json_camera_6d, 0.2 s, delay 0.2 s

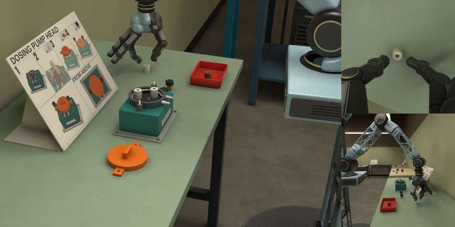R -89 -207 2016, -2 88 48, -95 13 -28, 34, tips 0 -30 175, 30 125 157, 0 27 178, -30 125 157. Camera 856, 3 -88 -48
{"arm": {"position": [-0.089, -0.207, 2.016], "rotation": [0.308, 0.464, -0.831, -0.951, 0.132, -0.279], "gripper": 0.034, "thumb": [0.000, -0.030, 0.175], "index": [0.030, 0.125, 0.157], "middle": [0.000, 0.027, 0.178], "ring": [-0.030, 0.125, 0.157]}}

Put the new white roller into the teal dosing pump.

{"arm": {"position": [-0.089, -0.184, 2.029], "rotation": [0.309, 0.464, -0.830, -0.951, 0.131, -0.281], "gripper": 0.031, "thumb": [0.000, -0.028, 0.175], "index": [0.030, 0.125, 0.157], "middle": [0.000, 0.025, 0.178], "ring": [-0.030, 0.124, 0.157]}}
